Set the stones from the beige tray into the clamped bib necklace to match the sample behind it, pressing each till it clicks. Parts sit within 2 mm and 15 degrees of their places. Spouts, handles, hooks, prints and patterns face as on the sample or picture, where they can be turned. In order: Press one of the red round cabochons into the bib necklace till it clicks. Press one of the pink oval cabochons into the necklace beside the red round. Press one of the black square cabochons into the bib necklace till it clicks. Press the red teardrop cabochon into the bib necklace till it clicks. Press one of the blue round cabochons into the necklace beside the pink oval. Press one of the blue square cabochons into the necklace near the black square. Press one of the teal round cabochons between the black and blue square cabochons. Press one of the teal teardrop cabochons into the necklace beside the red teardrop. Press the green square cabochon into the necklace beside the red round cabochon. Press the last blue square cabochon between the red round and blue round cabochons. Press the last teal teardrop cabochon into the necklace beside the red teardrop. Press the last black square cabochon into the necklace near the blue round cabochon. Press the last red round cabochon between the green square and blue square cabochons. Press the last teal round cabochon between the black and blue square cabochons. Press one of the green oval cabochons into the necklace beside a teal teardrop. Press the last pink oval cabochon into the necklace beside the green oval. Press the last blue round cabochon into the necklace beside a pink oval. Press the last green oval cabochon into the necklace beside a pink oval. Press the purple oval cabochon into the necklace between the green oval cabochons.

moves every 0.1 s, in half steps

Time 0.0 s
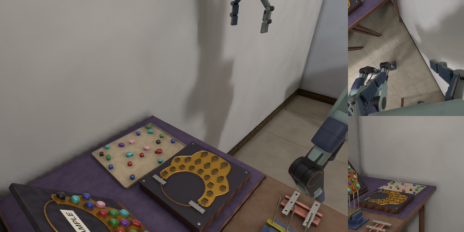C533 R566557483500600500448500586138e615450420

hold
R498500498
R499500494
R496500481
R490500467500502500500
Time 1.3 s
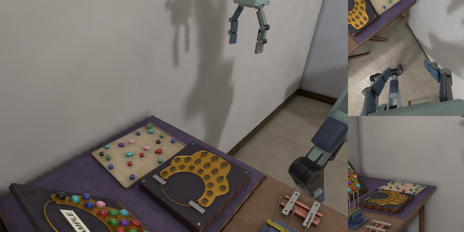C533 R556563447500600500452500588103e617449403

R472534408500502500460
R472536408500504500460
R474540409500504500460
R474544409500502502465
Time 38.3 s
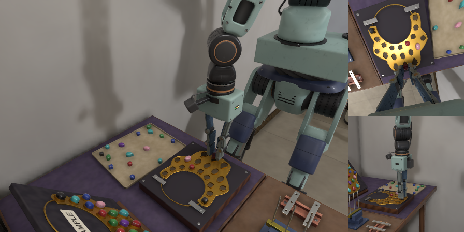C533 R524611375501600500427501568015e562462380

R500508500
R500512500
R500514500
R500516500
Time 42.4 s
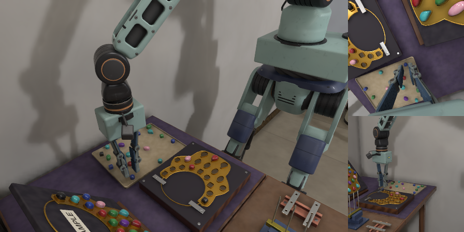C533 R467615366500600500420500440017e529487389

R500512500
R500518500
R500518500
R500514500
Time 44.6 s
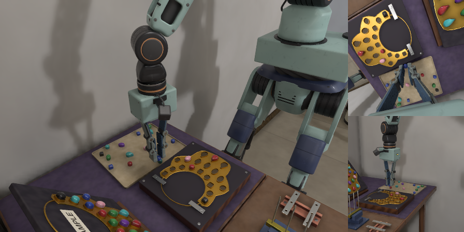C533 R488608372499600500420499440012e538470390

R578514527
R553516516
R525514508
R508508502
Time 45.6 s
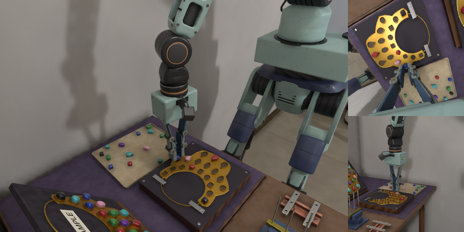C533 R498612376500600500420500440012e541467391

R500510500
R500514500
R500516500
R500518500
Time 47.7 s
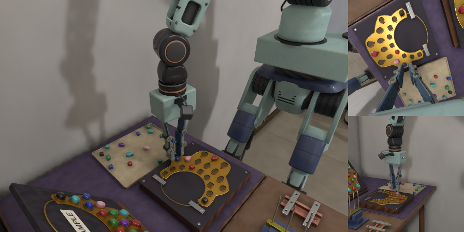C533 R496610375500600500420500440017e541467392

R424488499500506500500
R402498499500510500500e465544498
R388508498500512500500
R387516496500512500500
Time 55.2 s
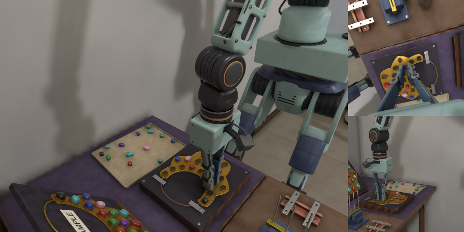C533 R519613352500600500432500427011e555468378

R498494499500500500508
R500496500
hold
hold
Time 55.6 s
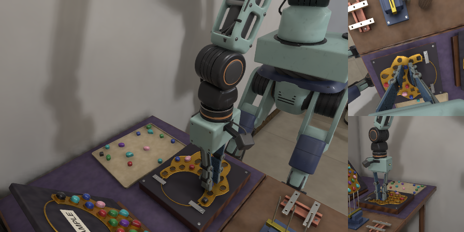C533 R518613352500600500432500427019e555468379

R499494502
R495486504
R484480514
R468480526
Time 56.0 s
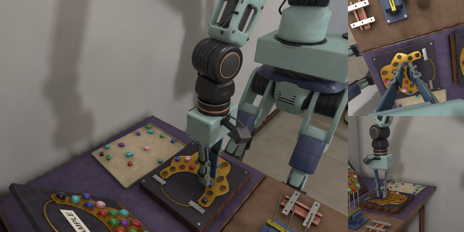C533 R516609354500600500432500427019e555466380

R447488547500504500500
R428496560
R418500568500504500500e449506537
R416502571500506500500e449510537
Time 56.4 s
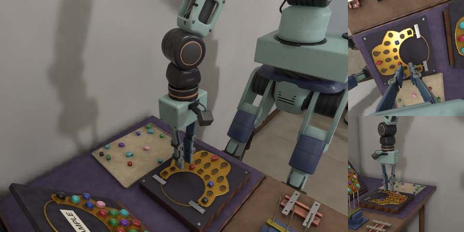C533 R501608367500600500430500429019e546466388

R421508570500506500500e448516536
R424516564500504500500e448524531
R444524547500504500500
R464526531
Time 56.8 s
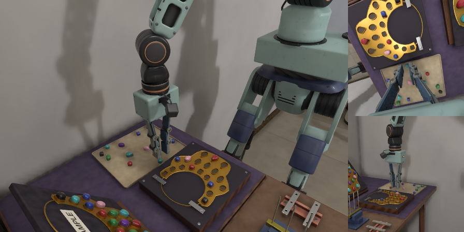C533 R487612379501600500427501431019e535470394

R483520516
R493516505
R500510500
hold
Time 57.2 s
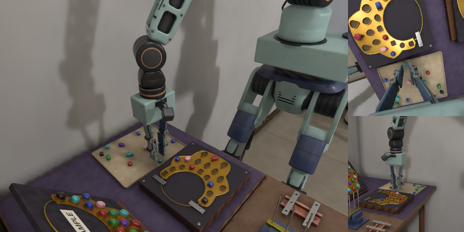C533 R485615380500600500427500431019e532473395

R500502500
hold
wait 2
R500506500
R502512501
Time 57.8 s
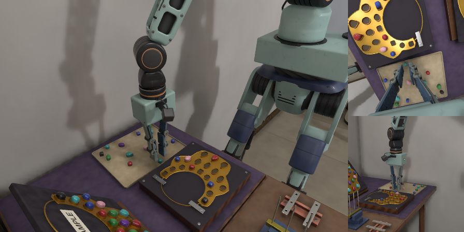C533 R485616380500600500427500431019e532474395

R502516501
R500518500
R500514500
hold
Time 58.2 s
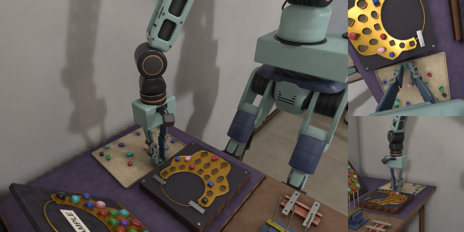C533 R485619381500600500427500431019e531476395

hold
R500500500500500500489
hold
hold
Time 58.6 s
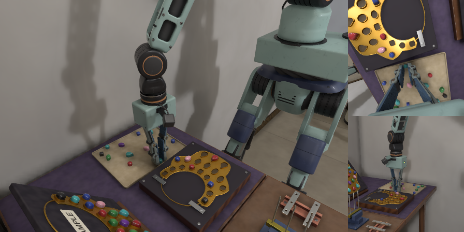C533 R485619381500600500427500431013e531476395

hold
hold
hold
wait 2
R500492500
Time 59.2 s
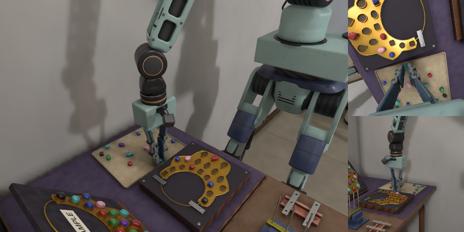C533 R485619381500600500427500431012e531476395

R500482500
R501470498
R505462496500502500500
R515458485500512500500
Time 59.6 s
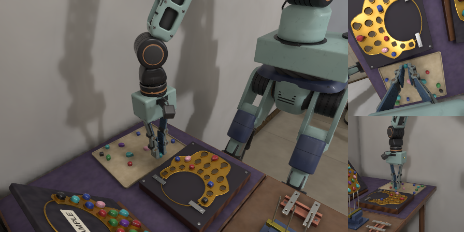C533 R486612380500600500426500433012e533472395

R529462470500522500500
R549472449500534500500
R565482432501546498500e565488444
R574492423503552499500e572496436
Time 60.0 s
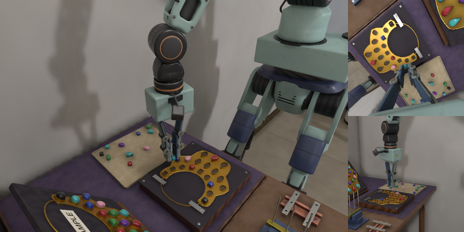C533 R497607368500600500410500456012e544467388

R576498418502554501500e572500440
R575500420500554500500e571504445
R572502427500552500500
R559508438500542500500
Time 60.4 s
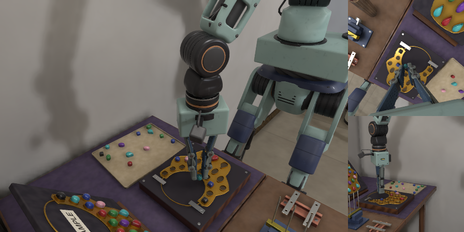C533 R513607351500600501400500494012e560467376

R543516457498530499500
R524520476498518499500
R507518490
R501512498
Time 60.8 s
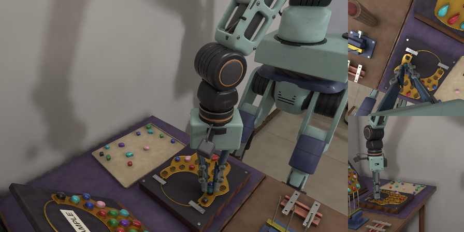C533 R517611347500600500400500505012e564470372

R500506500
hold
hold
hold
R500504500
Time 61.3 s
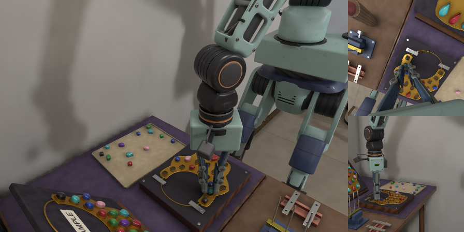C533 R517611347500600500400500505012e564471372

R500508500
R500512500
R499514502
R500516500
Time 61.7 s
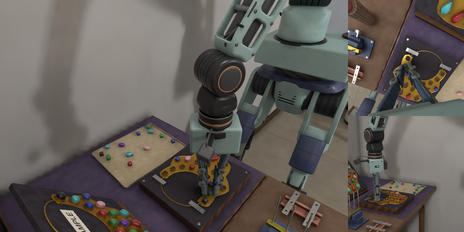C533 R517613347500600500400500504012e563472371

R500518500
R500522500
R500522500
R500516500
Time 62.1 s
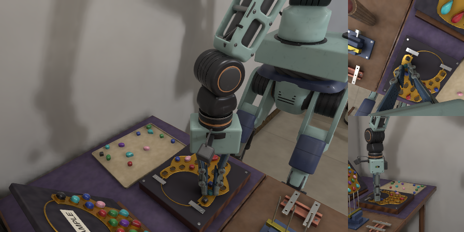C533 R517613347500600500400500505012e562473371

R500510500
R500502500
R500496500
R500494500
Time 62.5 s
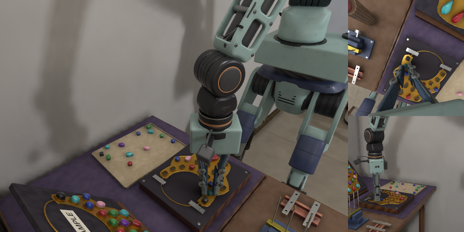C533 R517613347500600500400500504012e562472371

hold
hold
R500494500500502500510
R500494500500500500504
R500492500
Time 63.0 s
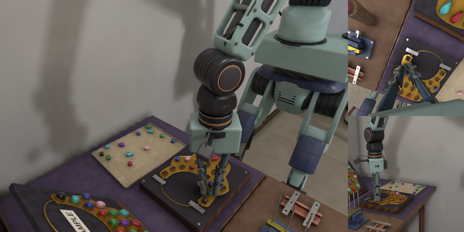C533 R517612347500600500400500505016e563472371

R499490502
R489484508500492500500
R475480518500480500500
R453484534500464500500
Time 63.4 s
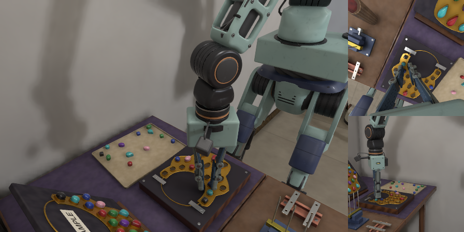C533 R515609348500600500400500498016e561469374

R434492549500446500500e446496535
R417498560500434500507e430502543
R410500566500428500500e423504553
R410500566500428500500e423508557
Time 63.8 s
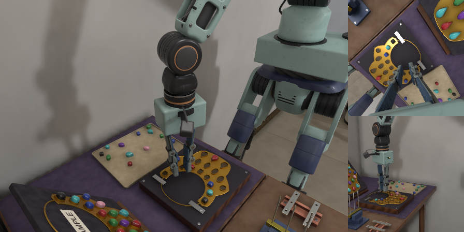C533 R498608361500600500411500454024e547469383

R411500564500428500500e427512559
R410506566500426500500e428520560
R410514566500426500500e430528561
R410520564500428500500e435534561
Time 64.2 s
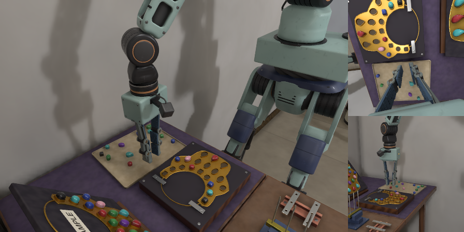C533 R479610375500600500448501414023e532473396

R414522561499432502500e437538560
R430522552497442501500e451536551
R449518537499458502500e465530536
R471514521499476502500e481518519
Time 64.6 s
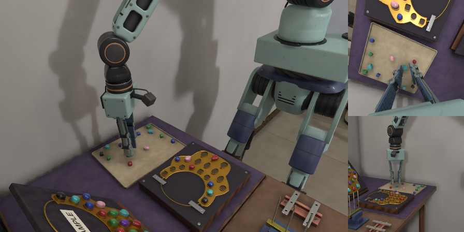C533 R463614386500600500489500401023e521481407

R487508507500490500500e492510507
hold
R500502500
hold
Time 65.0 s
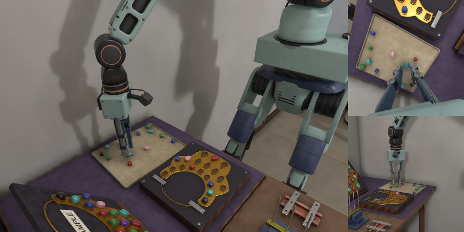C533 R462615387500600500493500400023e519483408

hold
hold
R502504501
R502512501
R502518501
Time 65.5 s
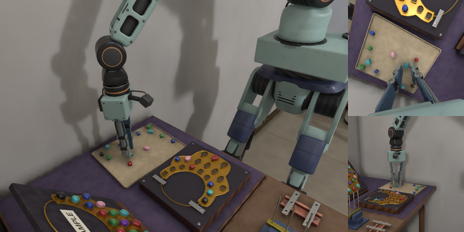C533 R462616388500600500493500400023e519484408

R500518500
R500512500
hold
R500502500
R500500500500500500486
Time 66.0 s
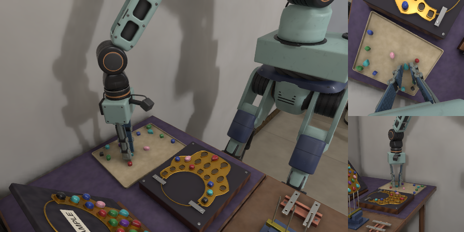C533 R462619388500600500493500400023e518485408

hold
hold
hold
hold
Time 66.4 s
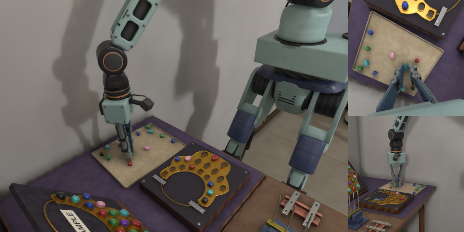C533 R462619388500600500493500400016e518485408

hold
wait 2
R500492500
R503484499500502500500
R515472497500514500500
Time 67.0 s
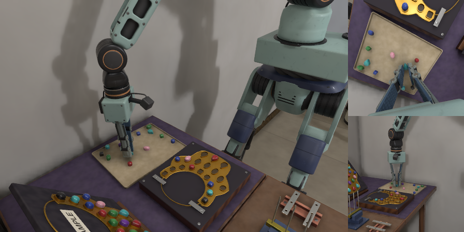C533 R462617387500600500492500400015e519484408

R531464492500530500500
R553460485502550501500
R572462479502568501500
R584470478501578498500
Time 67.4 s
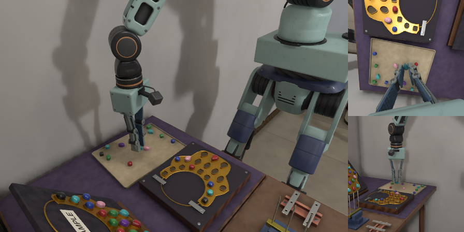C533 R473610384499600500458500409015e528473403

R588478478501584498500e562458454
R586490477501584498500e562468449
R587496475501584498500
R586500477501584498500
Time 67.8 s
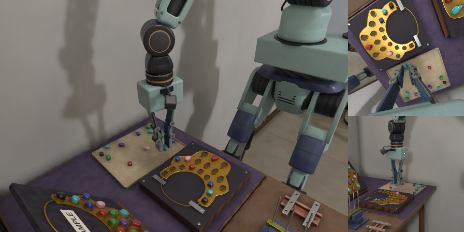C533 R492607379500600500413500451015e541465393

R589500476501584498500
R589500476500584500500
R588500478502584501500
R587500475501584498500e574490457
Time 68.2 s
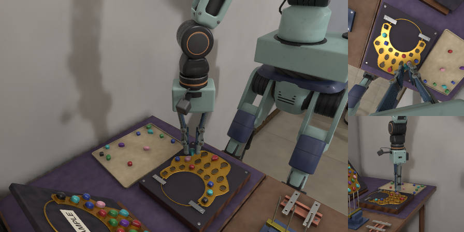C533 R511607374499600500401499512015e554461385

R584502476501582498500
R575510481501572498500
R562516485500558500500
R540520489500538500500
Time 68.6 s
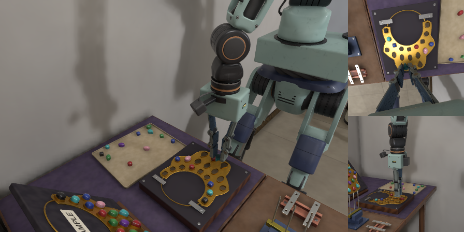C533 R526608370500600500418500557015e567461378

R521518495500520500500
R505512498
R501506498
R501502498498500499500
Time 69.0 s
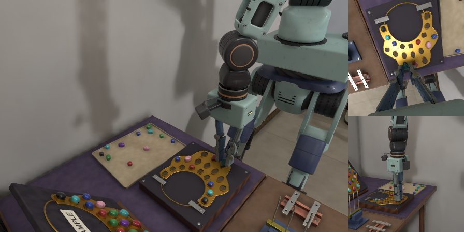C533 R530611369500600500427500568015e568462376

R500500500
R500500500500500500500
R500500500
hold
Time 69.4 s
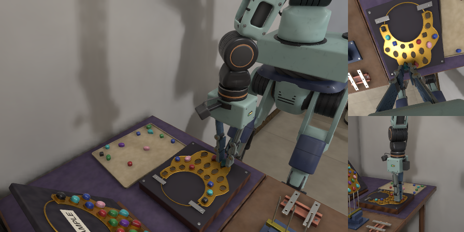C533 R530611369500600500427500568015e567462377

hold
R498502499
R498506499
R498512499
R500514500
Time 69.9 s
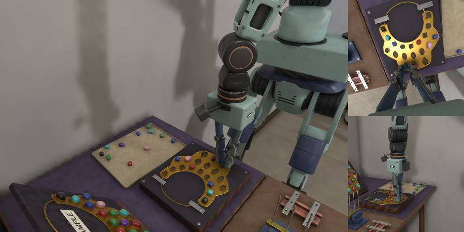C533 R530613369500600500427500568015e566463376

R500516500
R500518500
R500520500
R500522500
R500516500
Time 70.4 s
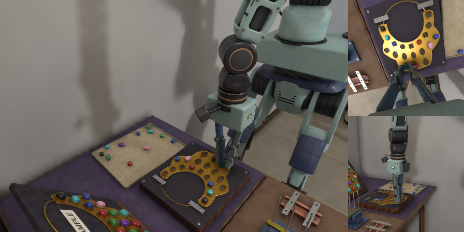C533 R530613369500600499427500568015e565464376

R500510500
R500502500
R500496500
R500494500
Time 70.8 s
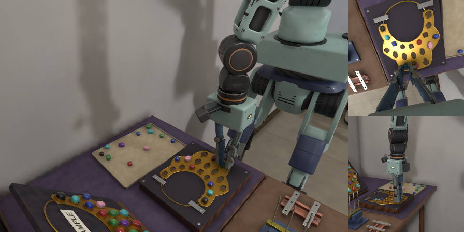C533 R530613369500600500427500568015e566464376

hold
hold
R500494500500500500510
R500494500500500500504
hold
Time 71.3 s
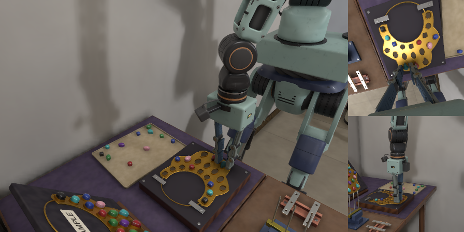C533 R530613369500600500427500568021e566463377

hold
R500498500
R499492502
R495486504
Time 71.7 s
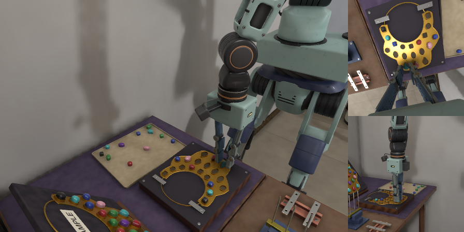C533 R530612369500600500427500568020e567462377

R487482511500502500500
R471484526500508500500
R453490543500514500500e476500512
R437496557500520500497
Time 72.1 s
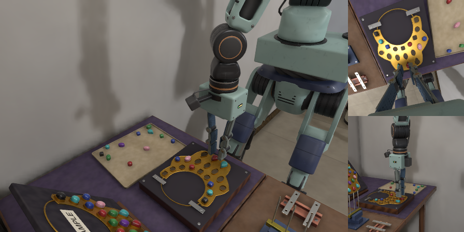C533 R524608374500600500431500572020e564461379

R427500566500522500500
R422502572500522500500
R422502572500522500500
R423506570502524501500
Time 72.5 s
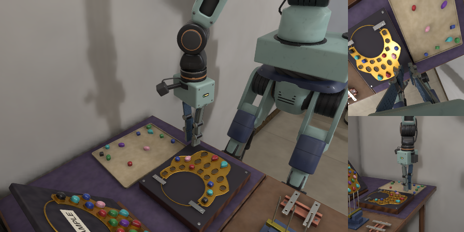C533 R507608389500600499443501582017e552463385

R423514570502524501500e442532517
R424522569500522500500e441538519
R428524564500520500500
R443520554500516500500
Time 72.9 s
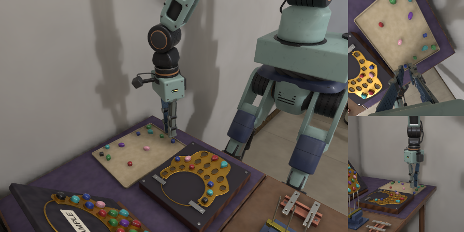C533 R493612402501600500456500590017e539471389

R461516536499512502500
R478512520
R492506507501502503500
R497502501502502501500
